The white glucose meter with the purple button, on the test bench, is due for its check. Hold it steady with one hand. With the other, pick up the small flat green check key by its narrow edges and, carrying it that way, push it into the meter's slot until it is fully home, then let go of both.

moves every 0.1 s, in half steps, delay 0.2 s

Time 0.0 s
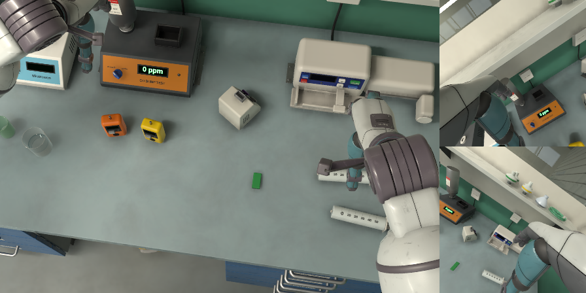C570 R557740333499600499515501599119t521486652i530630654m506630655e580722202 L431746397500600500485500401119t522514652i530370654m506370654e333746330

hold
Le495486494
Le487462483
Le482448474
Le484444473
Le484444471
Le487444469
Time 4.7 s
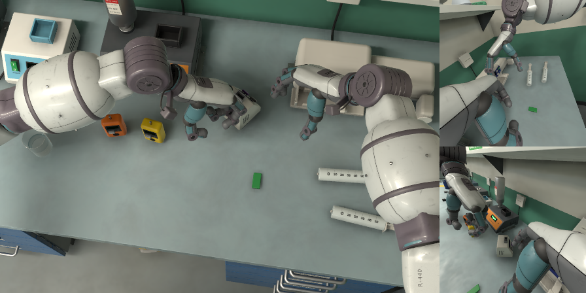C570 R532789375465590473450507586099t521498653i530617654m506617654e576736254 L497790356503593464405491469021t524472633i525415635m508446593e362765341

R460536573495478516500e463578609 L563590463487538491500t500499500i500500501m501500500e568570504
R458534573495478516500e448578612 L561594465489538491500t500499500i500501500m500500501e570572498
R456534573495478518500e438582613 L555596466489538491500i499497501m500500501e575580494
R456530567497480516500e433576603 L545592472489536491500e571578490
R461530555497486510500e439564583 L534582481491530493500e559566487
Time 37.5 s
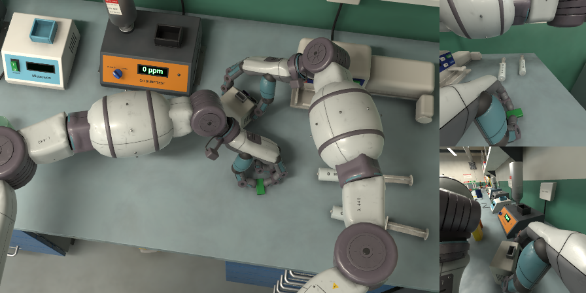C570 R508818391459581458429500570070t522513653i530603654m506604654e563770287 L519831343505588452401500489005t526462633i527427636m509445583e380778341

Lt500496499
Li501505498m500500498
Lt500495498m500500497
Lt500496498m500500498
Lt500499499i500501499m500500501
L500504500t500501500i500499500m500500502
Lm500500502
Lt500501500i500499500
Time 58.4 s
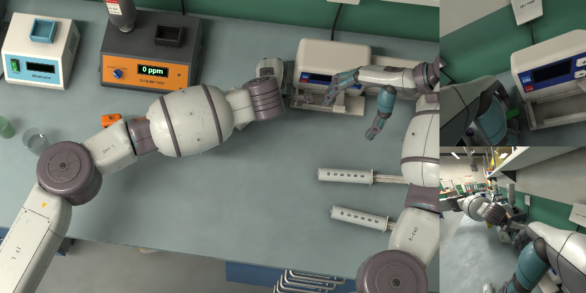C570 R569791369459581458429500570099t521498653i530617655m505618654e573764274 L531831406518598502508500400018t524469633i525415635m508445593e416779333

Lt500495500i501505500
hold
Li501504500
Li500504501
Li500504501
Lt500498501i500504501
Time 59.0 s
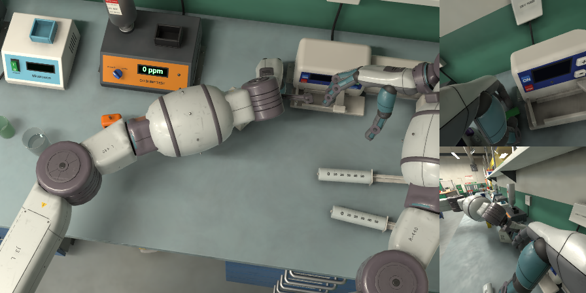C570 R569791369459581458429500570099t521498653i530617655m505618654e573764274 L531832406518598501508500400011t524464633i527420635m508445593e416779333

Lt500497500i501505500
Li501505500
Lt500501500i500501500
Lt500499500i500502499m500500498
Lt500497499i500503498m500501496
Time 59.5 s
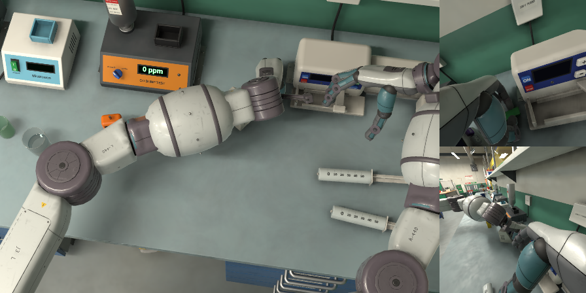C570 R569791369459581458429500570099t521498653i530617655m505618654e573764274 L531832406518598502508500400006t524462633i527426635m508445593e416779333

L500504500t500496499i500504498
L500498500t501494499i501505498m500500496
L500490500m500500496
L500478498500506500500i501506498m500500496
L501468494500514500500t500495498m500500496
L499458484500522500500t500496498i501505498m500500496
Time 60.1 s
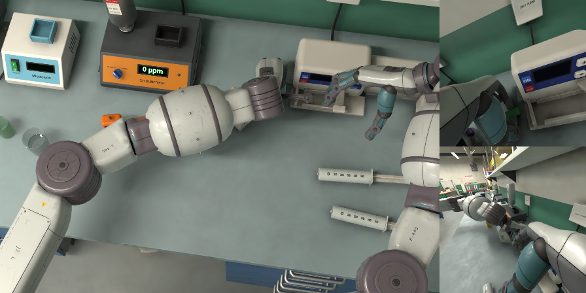C570 R569792370459581458429500570099t521498653i530617655m505618654e573764274 L531830406517598501507500400005t525461633i527426635m509446586e416778333

L497454470500526500500t500497499i501503499m500500496
L492456455500532500500t500498499m500499498e446478518
L491464441498536500500e442482519
L488474433498536500500t500497499i500504498e438490517
R498502502 L486484427498536500500t501496499m500499499e442502517
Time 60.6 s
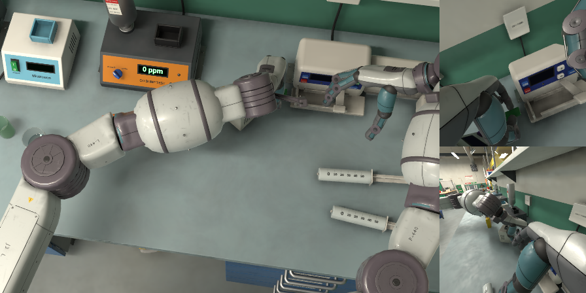C570 R569792370459581458429500570099t521498653i530617655m505618654e573764274 L530820398517599498485501401005t524462633i527426636m509445581e405774337

R487498509 L486488427498538500500t501495498i501505497e443504513
R470502518 L484500424498538500500m500500498e449510514
R451498530 L486500427498538500500t501494498e451510510
R439506537 L484508424496538500500m500500499e457518508
R428502546 L484508426496538500500e459516507
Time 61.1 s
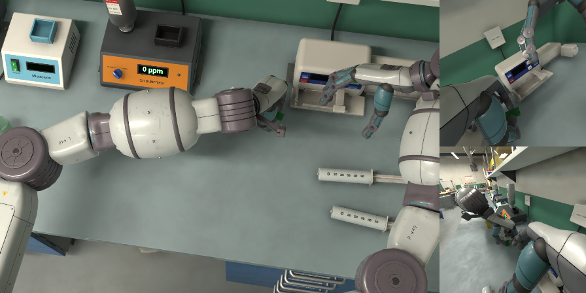C570 R565791372459581458429500570099t521498653i530617655m505618654e571764276 L527817380515599493455501411006t524462633i527426635m509444580e391775340

R420506549 L484516426498538500500e461520507
R413510553 L482520428498536500500e467524505
R415510553 L484520428498536500500e470524503
R417512551 L482524430498538500500e470526503
R416518549 L482530430498538500500e476530502
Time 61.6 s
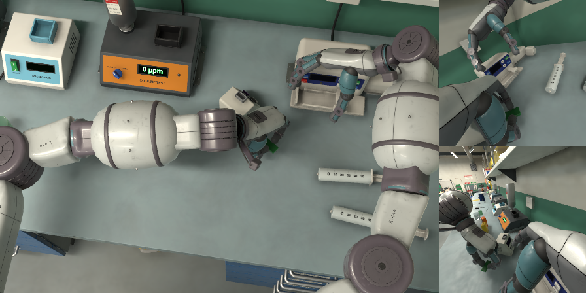C570 R545793384459581458428500570099t521498653i530617655m505618654e565763284 L523820361512599489428501430005t525461633i527426635m509444579e382779341

R416522549 L483530442498532500500
R418522547 L488528453496528500500
R431526536 L487530465496518502500
R446524528 L490524477498510502500
R461522515 L495520488
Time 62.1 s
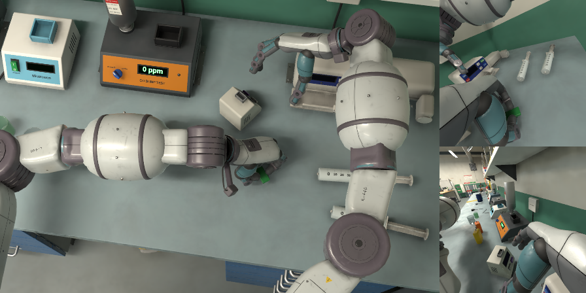C570 R524798396459581458429501570099t521498653i530617655m505618654e556765294 L519827346508599485412500453005t525461633i527426635m509444579e376786342

R473518508 L499516494
R486510503 L500510498
L500508500
hold
hold
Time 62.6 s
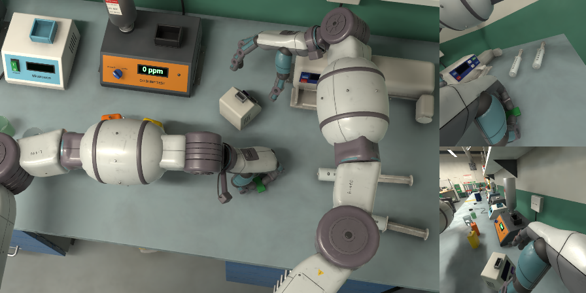C570 R516802399459581458429500570099t521498653i530617655m505618654e555767295 L518831343507598484410500455005t525461633i527426635m509444579e375789341

Lt501496498i500505498m500500499
R500500500 Lt501497499i500503499m501500500
Lt500498499m500500501
Lt500499500i501501500m500500501
Lt499500500i501500500
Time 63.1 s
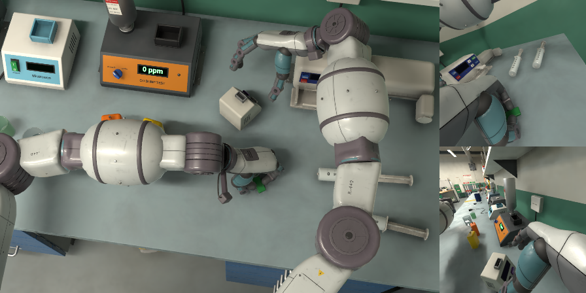C570 R516802399459581458429500570099t521498653i530617655m505618654e555767295 L518831343507598484410500455006t525461633i527426636m509444579e375789341

Lt500501500i500499500
hold
Lt500501500i499499500
Lt500503500i500497500
Lt500508501i499490499m500501504
Lt500508500i499488499m500500507
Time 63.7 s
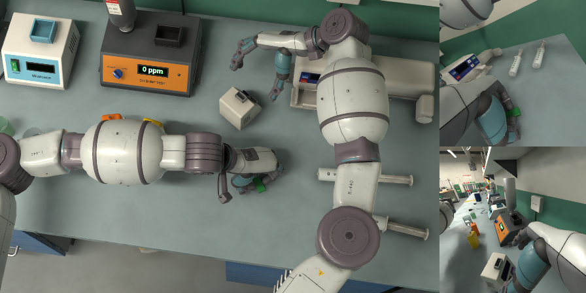C570 R516802399459581458429500570099t521498653i530617655m505618654e555767295 L518831343507598484410500455009t524464633i527424636m509444580e375789341

Lt500504500i499493499m500500507
Li499499500m500500507
L500496500t500499500m500501506
L500490500498500498500t500499500m500501505
L500488502490500495500t500499500
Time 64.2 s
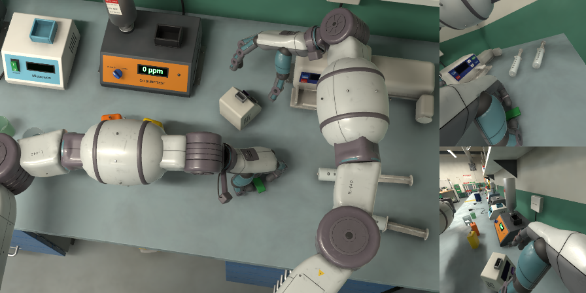C570 R516802399459581458429500570099t521498653i530617655m505618654e555767295 L518831343507598484411500455020t524470633i525415635m509445590e375789341

L498490506481500490500
L495492508471500486500e478538498
L495492510465500483500e478546496
L495496510469500485500
L497500508475500488500
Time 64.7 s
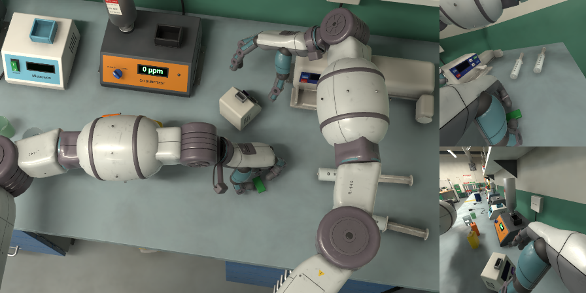C570 R516802399459581458429500570099t521498653i530617655m505618654e555767295 L518828344515594470410500456018t524469633i525415635m509446593e372795341

L498504502485500493500
hold
hold
hold
R495516492t500502500i500499500m500498500 L502502500500504500500
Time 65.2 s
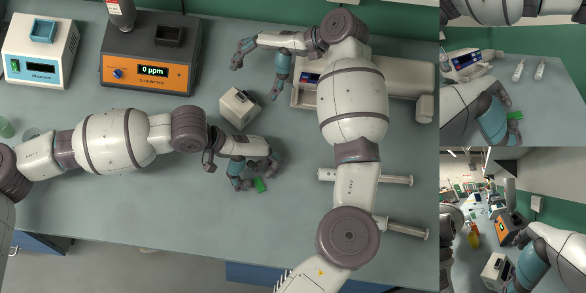C570 R516802399459581458429500570099t521498653i530617655m505618654e555767295 L517828344522587456410500456018t524469633i525415635m509446593e370801340

R487534483t500505500i500495500m500495500 L502506500500508500500
R482550476t500505500m500495500 L502510498
R478552474t500505500i500495500m500495500 L500510498
R476550476500498500500t500505500i500495500m500495500 L498510498
R480540478t500505500i500495500m500495500 L498508500
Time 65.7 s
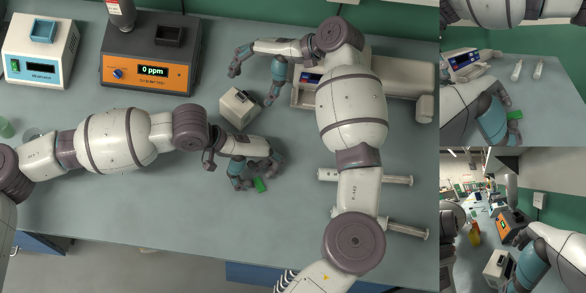C570 R513809396459581458429500570090t522503653i530613655m506613654e560770290 L518830344520587455409500459018t524469633i525415635m509446593e371803340

R485530485t500504500i500495500m500495500 L500508500
R491520489t500504500i500495500m500495500 L500508500
R494510496t500504500i500495500m500495500 L500508498
Rt500504500i500501500m500501500 L500506500
Rt500504500
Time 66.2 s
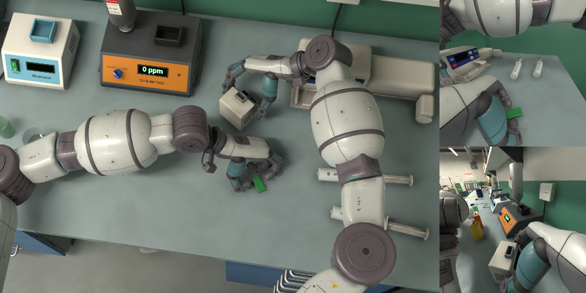C570 R509817391460581458428500569076t522509653i530605655m506606654e563772287 L517831344520587456409500459018t525469633i525415635m509446593e371804340

Rt500502500i500498500m500499500
Rt500507500i500492500m500495500 Lt499500501
Rt500512500i500489500m500493500
Rt501514499 Lt499499501i500501501
Rt501515499i500490499m500494499 Lt499495500i500505500
hold
Li501505500
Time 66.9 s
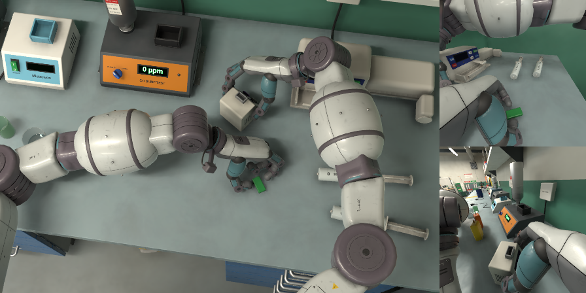C570 R509818391460581458428500569070t522513653i530603655m506604655e563773287 L517831344520587456409500459016t525468633i526417635m509446593e371804340

Li500505500
Lt499498500i500505500
Lt499498500i501505500
Lt499497500i500505500
L500506500t499497500i500505500
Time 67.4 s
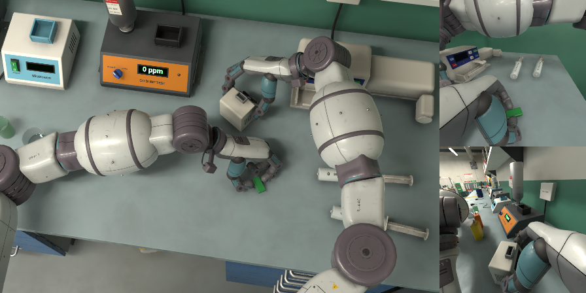C570 R509818391460581458428500569070t522513653i530603655m506603654e563773287 L517832344520587455409500459007t525463633i527425635m509446593e371804340

Lt499500500i500501499
Lt500498499i501502498m500500497
Lt500496498i501504497m500501496
L500504500m500500496
L502498500t499495499i500505498m500500496
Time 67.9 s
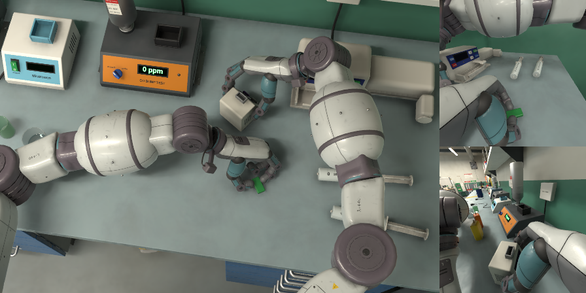C570 R509818391460581458428500569070t522513653i530603655m506603654e563773287 L517832344520587456409500459005t525462632i527427635m509446590e371804340

L502490500i501505498m500500496
L500482500i501505499m500500496
L500476500502502500500t500498500i500503499m500500496
L500470498510506499500e500474504
L500464498518510496500t501498500m500499498
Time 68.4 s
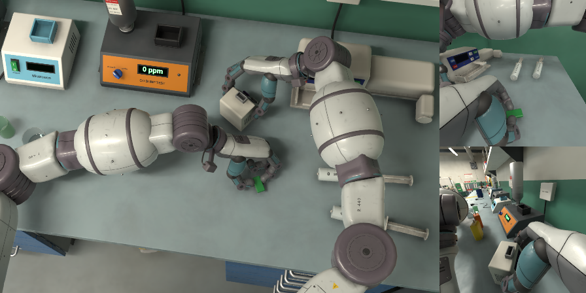C570 R509818391460581458428500569070t522513653i530603655m506603654e563773287 L517828344520588456408500460005t524462633i527427636m509446583e371802340

L500458500527514494500m500499500
L498454504531518495500
L499450508535520495500
L499452512535520495500
L497454514533520493500e496466504
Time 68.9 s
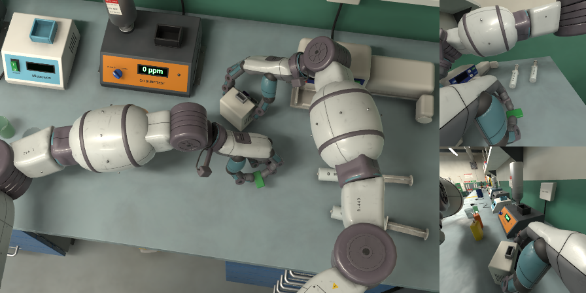C570 R509818391460581458428500569070t522513653i530603655m506603654e563772287 L517817346519596477404513475006t524463633i527427635m509445583e371795341

L497456518533520493500
L496458522533518493500
L496460522533518493500
L496462526533518495500
L494466528535520495500
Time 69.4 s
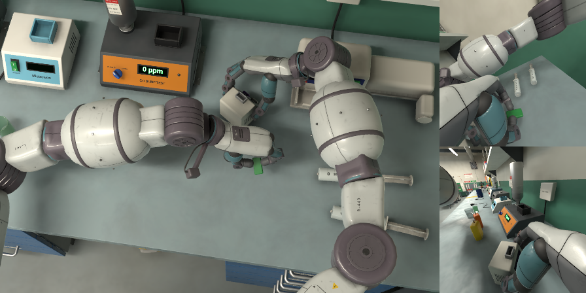C570 R509818391459581458428500569070t522513653i530603655m506603654e563772287 L517807351522598500403522494006t524463633i527427635m509445583e369788342

L493468532535520493500
L493470534535520493500m500500501e486486501
L495472534533518493500
L495474534533518495500i500502499
L495478538533518495500
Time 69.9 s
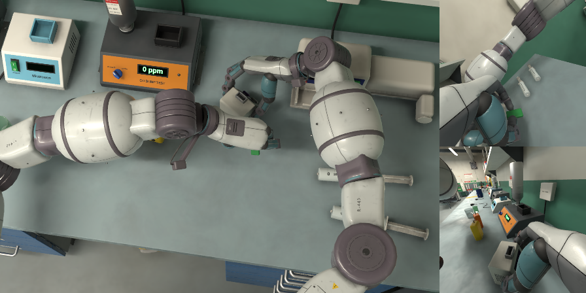C570 R509818391460581458428500569070t522513653i530603655m506603654e563773287 L515799360529592525405525519006t524463633i527427635m509445583e367784342

L493478542535520493500
L491484541535520493500t501497499
Rt499515499 L491488541533518493500i501503499m500500499
L492490544533518493500e486508499
L494492546535518493500i500502499
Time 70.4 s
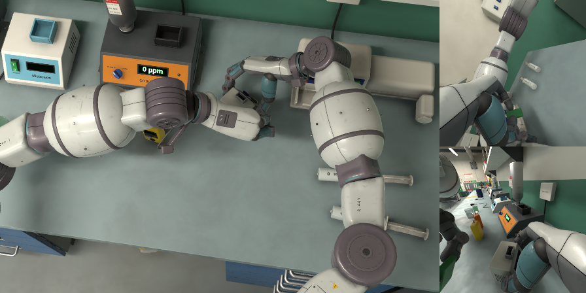C570 R509818391460581458428500569070t522513653i530603655m506603654e563773287 L513793372541579546412520543006t525462633i527427636m509445583e364786342

L492496546535520495500
L492502546533520495500
L492510547533518493500
L492514546535518493500t500498499
L493518540531516495500m500500501
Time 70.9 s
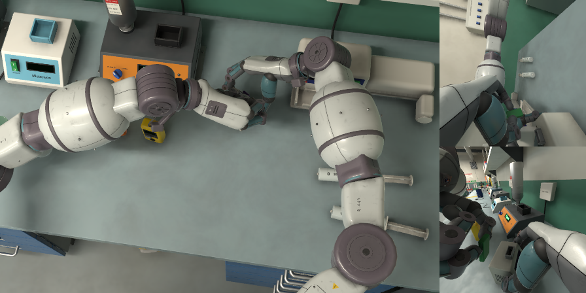C570 R509818391460581458428500569070t521513653i530603655m506603654e563772288 L512792383552562558421510560006t525462633i527427636m509445583e361791341

L493518532524514496500
L496520526516508497500
L498516522510504497500e496514498
L499512512
hold
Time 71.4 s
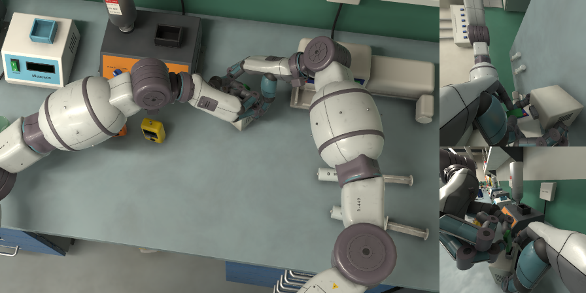C570 R509818391460581458428501569070t521513653i530603655m506603654e563772288 L511796392561549563428500569006t525462633i527427636m509445584e360799340

hold
hold
hold
L496504498498498500500
L492510497498494498500
L488512497496492498500
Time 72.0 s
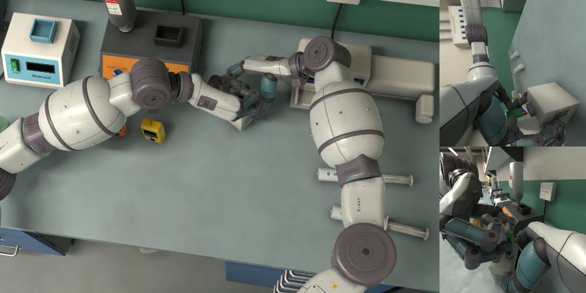C570 R509818391460581458428501569070t521513653i530603655m506603654e563772288 L510797392561548563428500569006t525462633i527427636m509445584e360799340

L488512497498494498500
L492508499498496498500
L498508500
hold
hold
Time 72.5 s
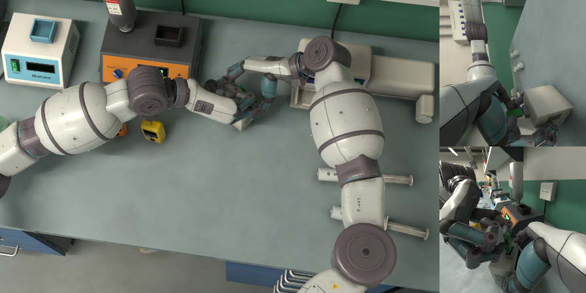C570 R509818391460581458428501569070t521513653i530603655m506603654e563772288 L508799392558548565424503565006t525462633i527427636m509445584e356801339

hold
L500500500500500502500
L500502500500500504500
hold
Rt501515499 L500502500
L500504500
L500508500
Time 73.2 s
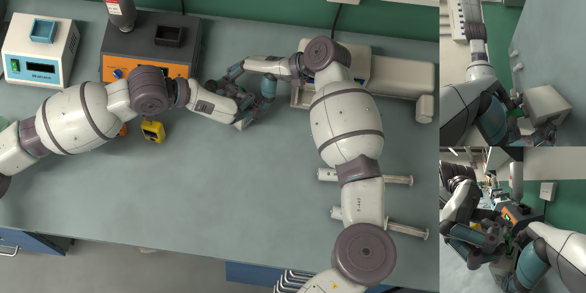C570 R509818391460581458428501569070t521513653i530603655m506603654e563772288 L508800392558549565424502565006t525462633i527427636m509445584e357800339

hold
hold
hold
L500502500
L500502502
L500504504
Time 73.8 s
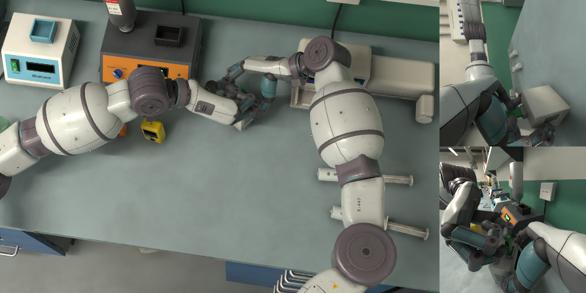C570 R509818391460581458428500569070t522513653i530603655m506603654e563772288 L508801392558550565424502566006t525462633i527427636m509445584e357801339

hold
hold
hold
L500496500
L500490500
L500486500
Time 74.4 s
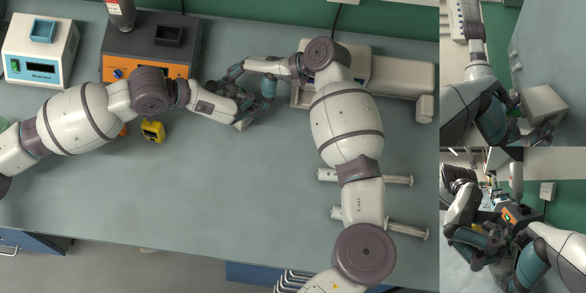C570 R509818391460581458428500569070t522513653i530603655m506603654e563772288 L508801392558550565424502565006t525462633i527427636m509445584e357801339

L500484500
L500482500
L500482498
L501486490496492502500e496472504
L502488478494482505500
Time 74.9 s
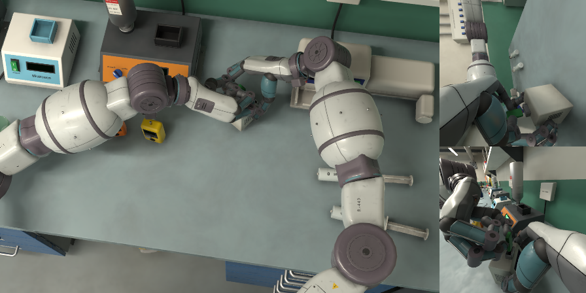C570 R509818391460581458428500569070t522513653i530603655m506603654e563772288 L508798392558550565424502566006t525462633i527427636m509445584e357799340

L501490470489474509500
L501492468485468511500t501497499i501503499m500500499
L501494470483466511500t501496498m500500498
L501494468483466511500i501504498m500499497
L499496468483464509500t500495498m500499497
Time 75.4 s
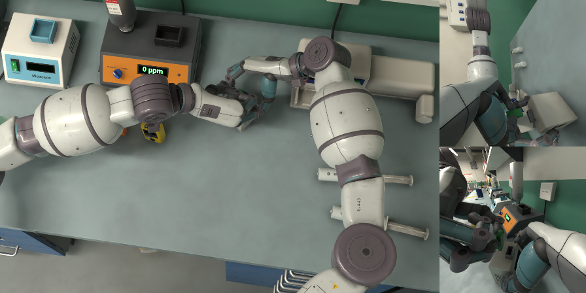C570 R509818391460581458428500569070t522513653i530603654m506603654e563772288 L508795387541558570413502549006t525462633i527427636m509445583e358788341

L499496468483464507500i500505497
L501498468483464507500t501495498m500500498
L501498468481466506500t501494498i501506497
L501500468482466504500
L499500468482464502500t501495499i501505498
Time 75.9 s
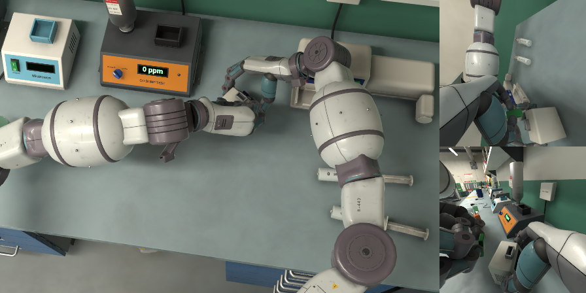C570 R509818391460581458428500569070t522513653i530603654m506603654e563772288 L506795378513572568401501517006t525462633i527427635m509444579e365782342

L499502468482464502500t500496499i500504499e532478501
L501502468482464500500t500497499m500500502
L499502470482464500500t500496499i501504498
L499502470480466498500t501497499
L499504470480466498500m500501502
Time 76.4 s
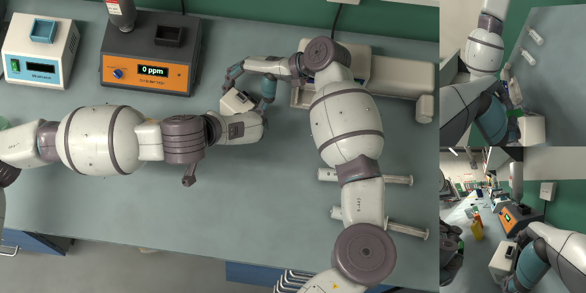C570 R509818391460581458428500569070t522513653i530603654m506603654e563773288 L505796370494581558401501488006t525462633i527427636m509444580e374778342

L499506468482466497500m500501502
L499506468484464495500m500501502
L499506470482464495500t500497499i500503499e522498498
L499506470483466493500m500500501
L496506472485466493500
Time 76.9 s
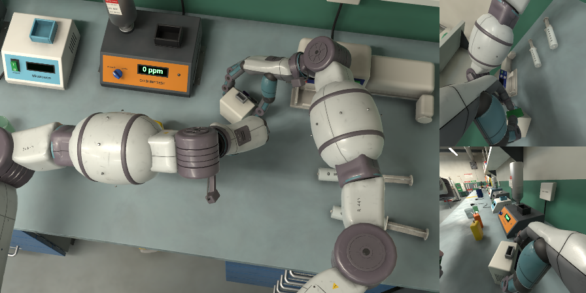C570 R509818391460581458428500569070t522513653i530603654m506603654e563773288 L504798360482591538410501456005t526462633i527427636m509446583e381778342

L497510468485466491500
L499510470485464491500
L497510470487464489500
L497512470487464489500e508492499
L497512470487466487500e496462500
